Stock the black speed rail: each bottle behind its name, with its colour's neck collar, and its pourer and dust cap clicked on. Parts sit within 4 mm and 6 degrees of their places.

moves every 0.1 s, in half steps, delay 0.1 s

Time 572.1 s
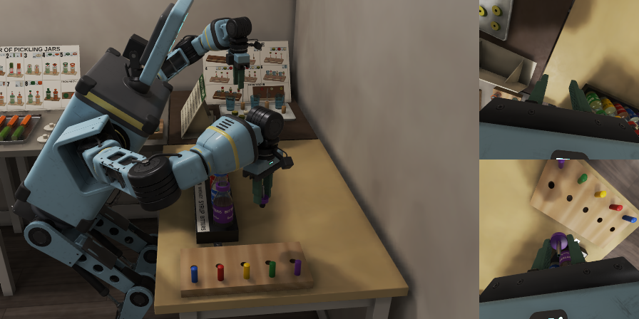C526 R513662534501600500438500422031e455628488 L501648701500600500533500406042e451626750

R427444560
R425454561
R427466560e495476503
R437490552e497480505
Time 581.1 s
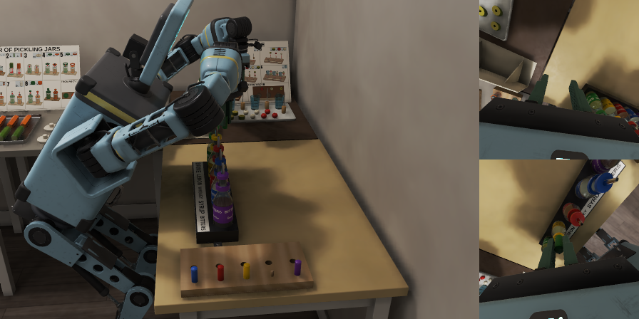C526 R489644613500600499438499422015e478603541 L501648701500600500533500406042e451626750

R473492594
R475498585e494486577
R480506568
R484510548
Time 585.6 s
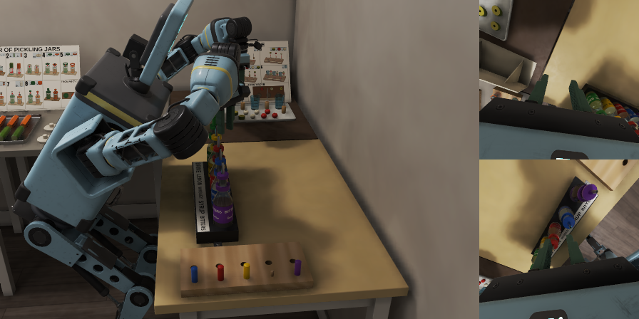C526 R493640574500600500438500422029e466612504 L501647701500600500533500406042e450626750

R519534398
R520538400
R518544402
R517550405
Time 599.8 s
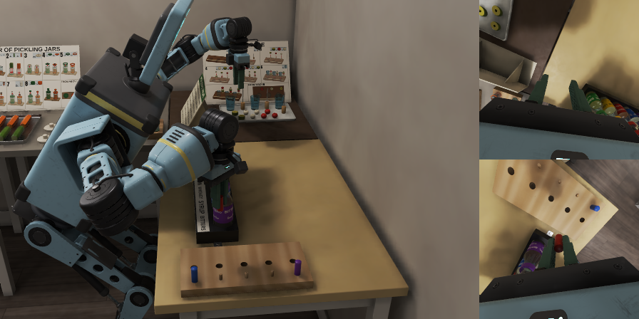C526 R489659524501600500438500421015e437635477 L501648701500600500533500406042e451626750

R496436587e559448537
R497442591e560450543
R495448595e561452548
R494458599e558452553
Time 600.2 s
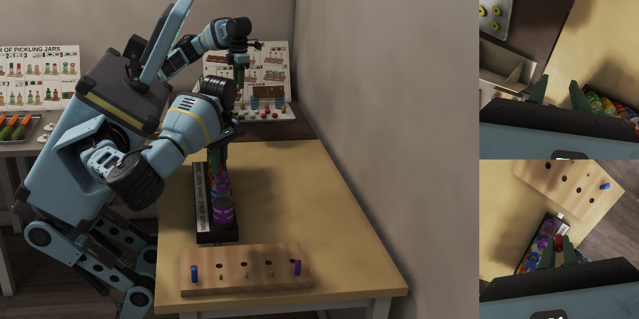C526 R488646544500600500438500421015e450623486 L501647701500600500533500406042e451626750

R495468603e557454559
R494478606e557458566
R494486608e554460570
R494496606e550466573
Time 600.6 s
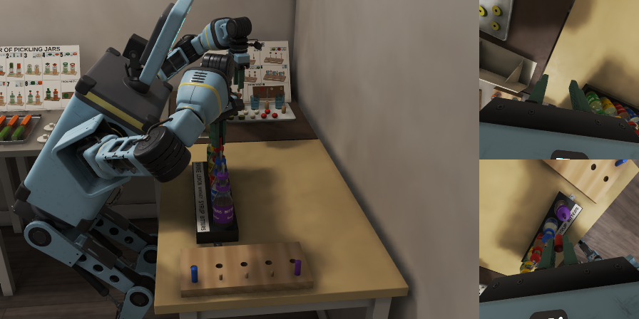C526 R487641568500600499438500421015e463614500 L501648701500600500533500406042e451626750

R495504601e544472573
R497508593e539478569
R496510580e532482563
R496512566
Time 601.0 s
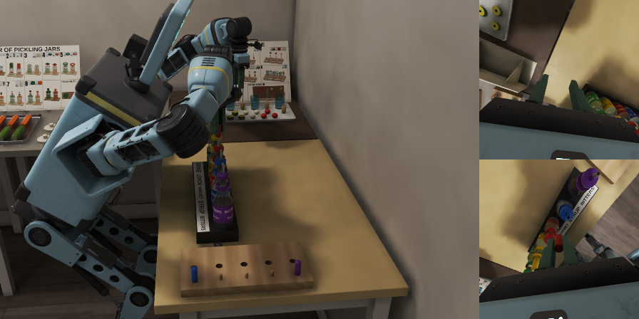C526 R486642588500600500438500421015e471608516 L501647701500600500533500406042e451626750

R496512550500500500500
R498508527
hold
R500500500
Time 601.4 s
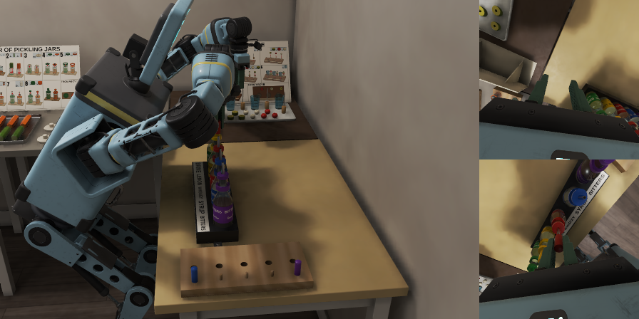C526 R485644595500600499438500421015e474607522 L501648701500600500533500406042e451626750

hold
hold
R502506500
R502514500
R502520500
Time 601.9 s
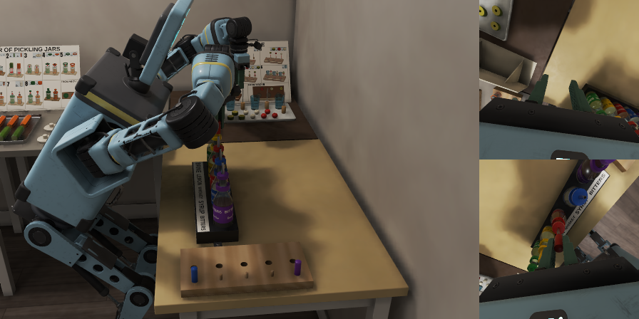C526 R486645595500600500438500421015e474608521 L501648701500600500533500406042e450626750

R500522500
R500526500
R500530500
R500532498
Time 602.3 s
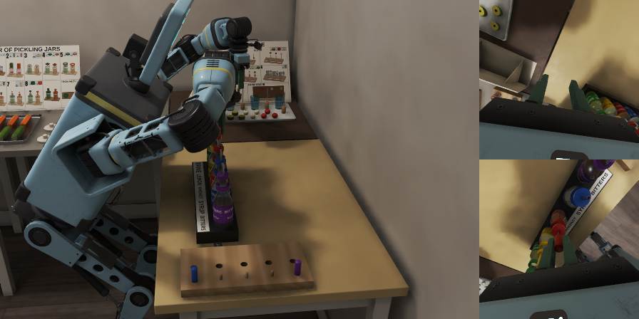C526 R486650595500600500438500421015e476611521 L501648701500600500533500406042e450626750

R500530498e500508492
R500526500
R498520502
R500520500
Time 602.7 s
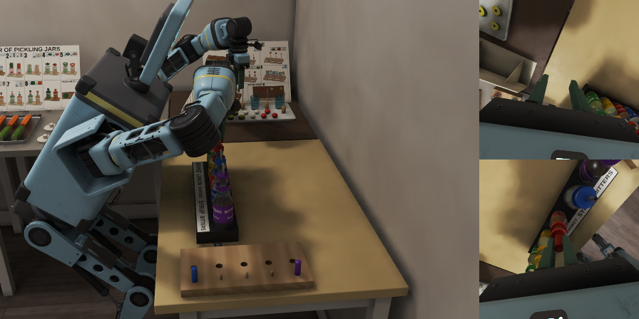C526 R486655595501600500438500421015e476612520 L500647701500600500533500406042e451626750

R500520500
R500510500
R500502500
R500500500
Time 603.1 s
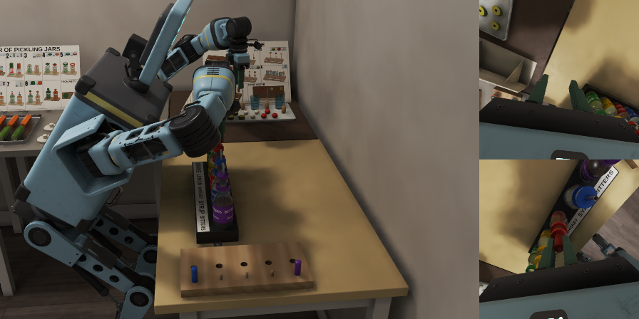C526 R486655595500600500438500421015e476613520 L501648701500600500533500406042e451626750

hold
hold
R500500500500500500514
hold
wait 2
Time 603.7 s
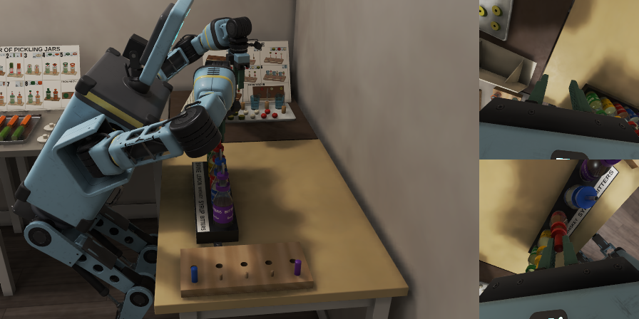C526 R486655595500600500438500421015e476613520 L501648701500600500533500406042e451626750

hold
hold
hold
hold
R500484500
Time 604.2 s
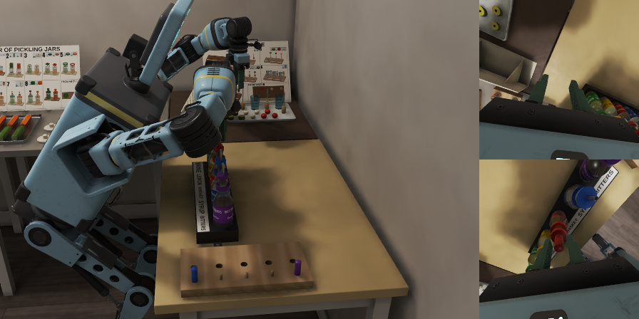C526 R486655595500600500438500421029e476613520 L501648701500600500533500406042e451626750

R500458500
R498444492
R497446478
R495460456e475488468
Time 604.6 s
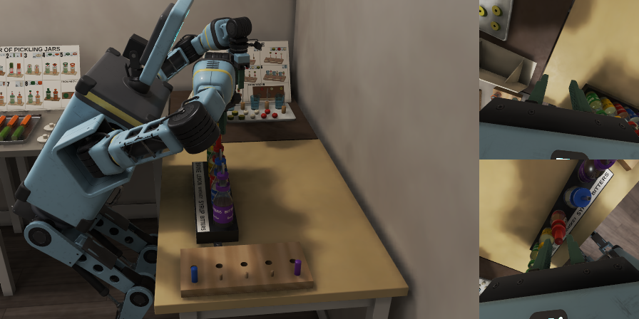C526 R486646594500600500438500421029e474609519 L501648701500600500533500406042e451626750

R495478436e468500447
R491496418e463514432
R490508406
R489518400
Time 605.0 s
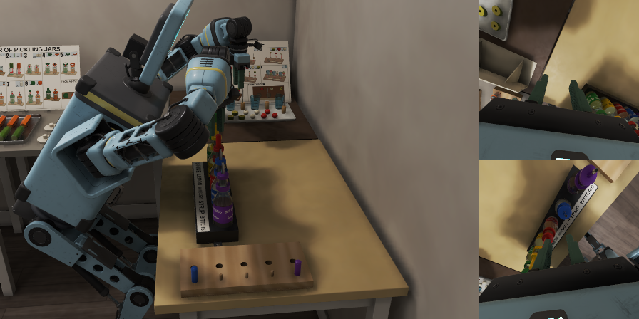C526 R484642579500600500438500421029e466612505 L501647701500600500533500406042e450626750

R489528398
R489536398e436548419
R489540398e429550425
R489544400e427552434
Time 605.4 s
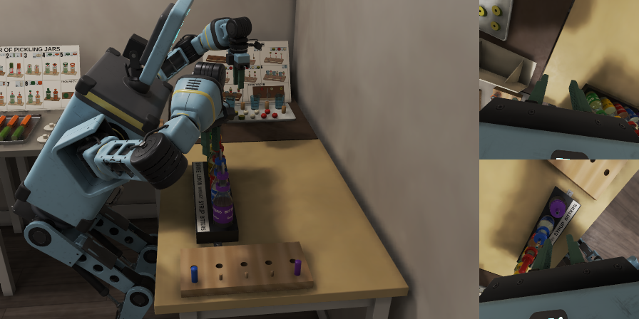C526 R481649556500600500438500421029e452623487 L501648701500600500533500406042e450626750

R490548402e424554442
R490552406e419554447
R491556408e420552458
R489556408e415544465
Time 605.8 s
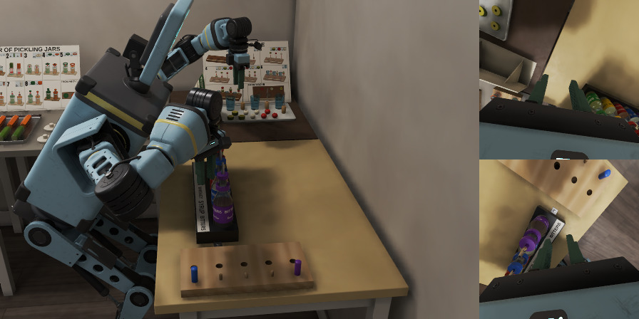C526 R479660535500600500438500421029e434635476 L501648701500600500533500406042e451626750

R489558408
R491560410
R491562410
R490560414
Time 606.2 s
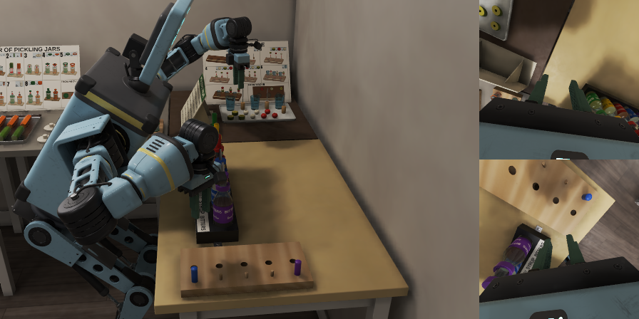C526 R477673515500600500438500421029e416643471 L501648701500600500533500406042e450626750

R491556418
R491550428
R494542440
R496528460
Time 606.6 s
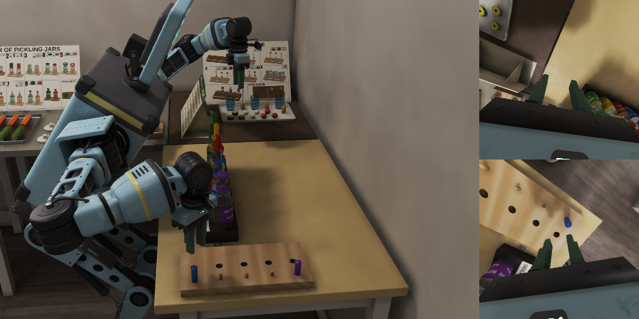C526 R475685498500600500438500421029e404646471 L501648701500600500533500406042e450626750

R499512484
R500502498500502500500
hold
hold
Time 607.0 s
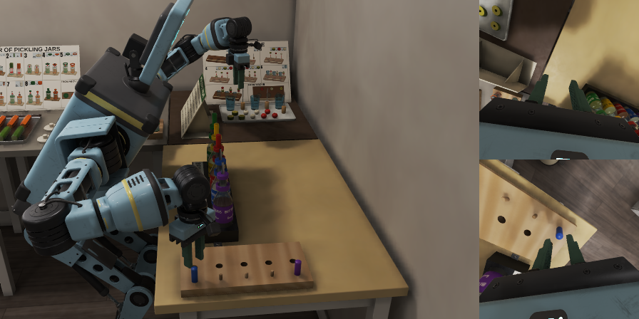C526 R475688494500600500438500422029e403646471 L501648701500600500533500406042e450626750

R500522498e498508498
R502542498e494508499
R500548498e494504499
R500540500e494502499
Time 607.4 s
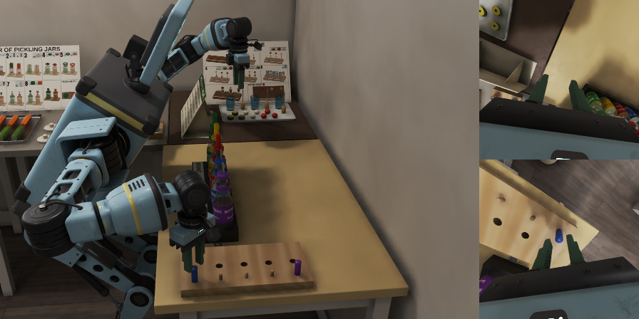C526 R475694494500600500438500422029e402647471 L501647701500600500533500406042e451626749

R500526500e498502498
R500512500e498500498
R500504500e498500500
Re500500500
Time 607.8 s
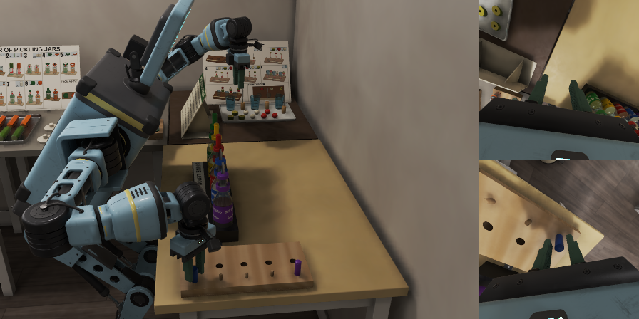C526 R475699494500600500438500422029e401648471 L501647701500600500533500406042e451626749

R500500500500500500471
hold
hold
hold
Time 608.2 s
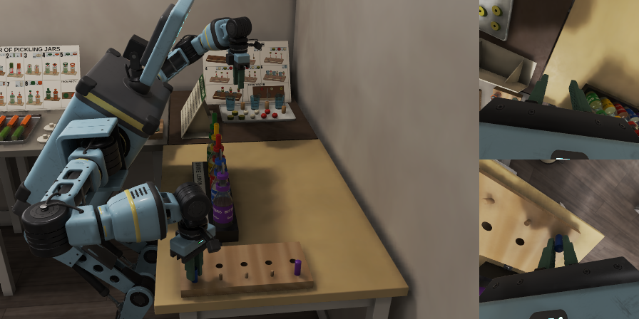C526 R475699494500600500438500422015e401648471 L501648701500600500533500406042e451626749

R500496500
R500476502
R501454506
R505438523
